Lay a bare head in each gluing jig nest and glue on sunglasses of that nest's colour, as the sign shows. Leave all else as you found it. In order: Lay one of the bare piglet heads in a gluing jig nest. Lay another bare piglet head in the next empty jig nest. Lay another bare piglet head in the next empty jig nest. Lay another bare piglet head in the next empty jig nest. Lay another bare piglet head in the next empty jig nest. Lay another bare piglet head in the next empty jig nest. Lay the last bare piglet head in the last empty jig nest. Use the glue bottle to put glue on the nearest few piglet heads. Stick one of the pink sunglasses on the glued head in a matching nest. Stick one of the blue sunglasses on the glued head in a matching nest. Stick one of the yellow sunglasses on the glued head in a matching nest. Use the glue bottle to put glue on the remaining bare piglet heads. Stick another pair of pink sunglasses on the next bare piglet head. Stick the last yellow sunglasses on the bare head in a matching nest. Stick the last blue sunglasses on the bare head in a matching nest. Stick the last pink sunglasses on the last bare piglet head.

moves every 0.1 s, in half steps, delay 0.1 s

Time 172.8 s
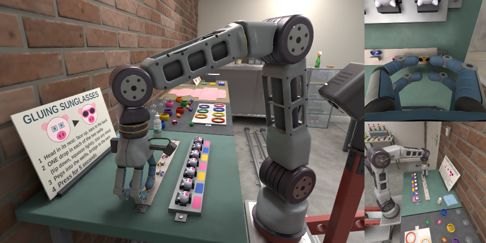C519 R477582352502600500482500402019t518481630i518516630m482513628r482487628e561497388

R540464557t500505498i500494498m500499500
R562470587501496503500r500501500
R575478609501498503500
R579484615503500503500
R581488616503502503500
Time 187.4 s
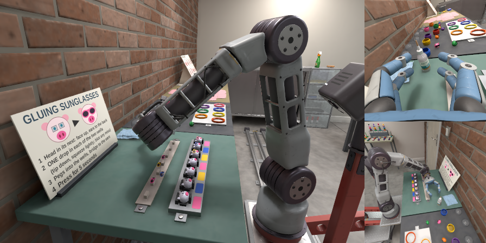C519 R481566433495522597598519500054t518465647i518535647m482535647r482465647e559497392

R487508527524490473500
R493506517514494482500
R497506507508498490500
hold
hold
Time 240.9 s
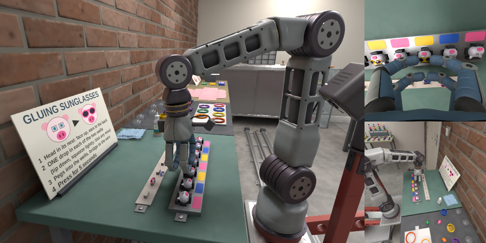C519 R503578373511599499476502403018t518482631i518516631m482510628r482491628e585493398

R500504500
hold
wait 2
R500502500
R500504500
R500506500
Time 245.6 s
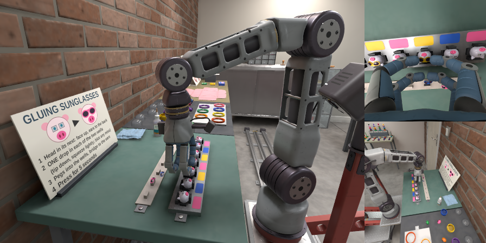C519 R503579373511599499475501403018t518482630i518516630m482510628r482491628e584493398

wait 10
Rt500503499i500493497
hold
hold
hold
hold
hold
hold
hold
hold
Rt500502500i500497499
R500502500t500501500i500499500
Rt500499500i500501500m500501500r500499500
R500500500
Rt500498500i500502500m500502500r500498500
Rt500498500i500502500m500502500r500498500
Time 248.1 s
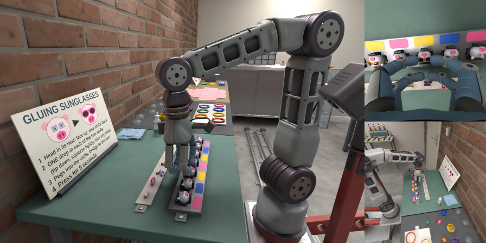C519 R503579373511599499475502403019t518482630i518517630m482511628r482490628e584493398

Rt500496500i500505500m500508501r500490501
Ri500505500m500509502r500490502
Rt500498500i500503500m500508502r500491502
hold
Rt500501500
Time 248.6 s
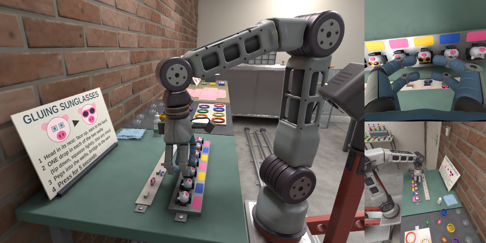C519 R503579373511599499475502403029t518477630i518522630m482520630r482481630e585493398

Rt500501500
Rr500499500
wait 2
R500496500
R496492500499500502500t500499500i500501500m500502500r500499500
R473484504500496511500
R447484509499492519500r500499500
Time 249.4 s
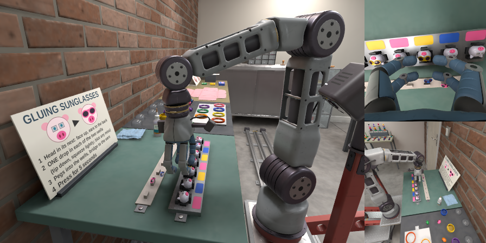C519 R502578373510599498476501403029t518478630i518522630m482522630r482478631e585493398

R422502512502488522500i500501500
R411524514505486521500
R434530510503490514500
R466520504502494507500
R491508501
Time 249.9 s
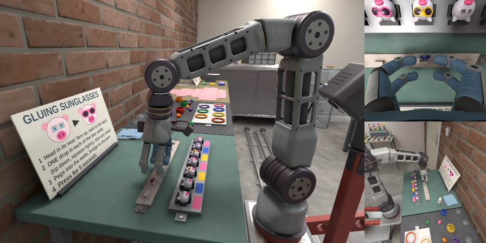C519 R485580375495600500484499401030t518477630i518523630m482523630r482477631e577494397

hold
hold
R500500500
hold
R500504500
R500508500
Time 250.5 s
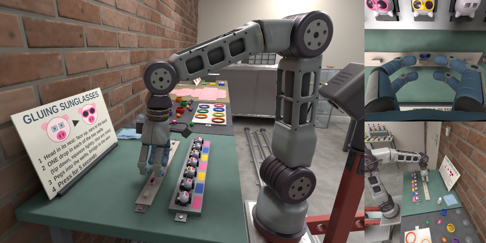C519 R484581375494600500485499401030t518477630i518523630m482523630r482477631e576494396

R500512500
R500512500
R500510500
R500510500
Rt500504500i500497500m500497500r500503500
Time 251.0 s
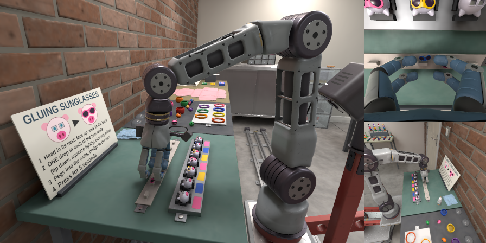C519 R484584375494600500485499401030t518477630i518523630m482523630r482477631e576494396

R500504500t500505500i500495500m500495500r500505500
R500502500r500505500
Rt500503500i500495500m500495500r500505500
Ri500495500m500495500r500504500
Rt500502500
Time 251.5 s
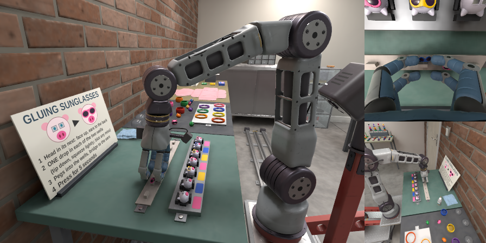C519 R484584375494600500485499401020t518482630i518518630m482518630r482483631e576494396

Rt500499499i500498499m500499499r500502499
Rt500501499i500496498m500497498r500504498
R500498500
R503490499t500504499i500495498m500496499r500505498
R511474489499502502500i500494498
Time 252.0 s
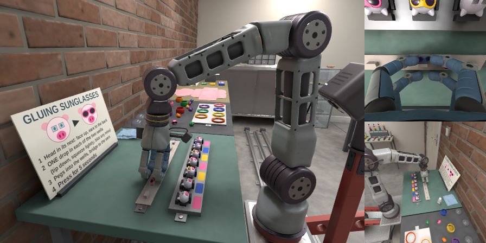C519 R484584375494600500485499401019t518482630i518516630m482513629r482488629e576494396

R527458474500506504500t500505498m500497499
R554452446500510504500m500498500
R574458426501512503500r500501500
R570480431503512499500
R549502453501508496500
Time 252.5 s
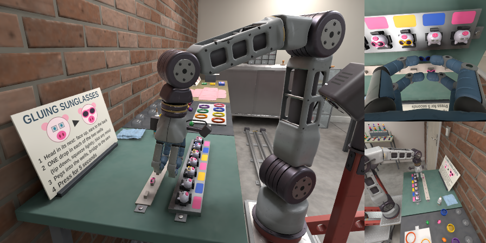C519 R496574364492600502478500402018t518483631i518517631m482510628r482491628e585493398

R523512475501504496500
R508510490
hold
hold
hold
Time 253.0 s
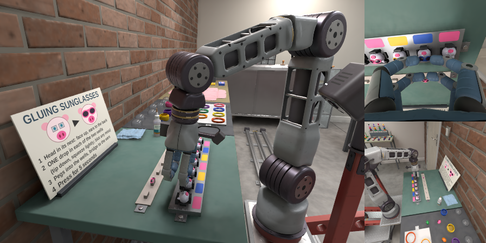C519 R500576360493600503476501403018t518483631i518517631m482510628r482491628e587493399

hold
hold
hold
R497500501500494500500
R497502501500490500500
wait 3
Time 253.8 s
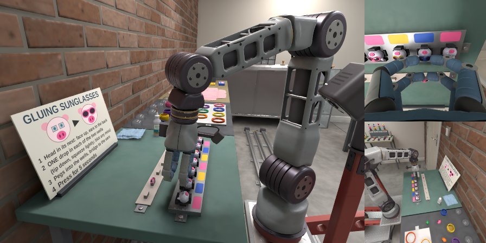C519 R500576360493600503480501402018t518483631i518517631m482510628r482491628e587493399

R500502500
R500506500
R500506500
R500504500
R500502500
hold
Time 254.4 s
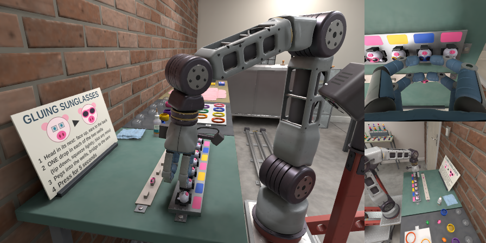C519 R500577360493600503480501402018t518483631i518517631m482510628r482491628e587493399

hold
R500502500
R500504500
R500506500
hold
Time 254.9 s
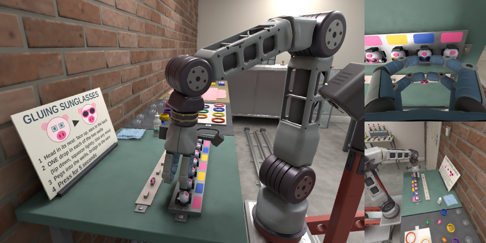C519 R500578360493600503480501402018t518483631i518517631m482510628r482491628e587493399

hold
R500506500
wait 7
R500506500500500500500
hold
hold
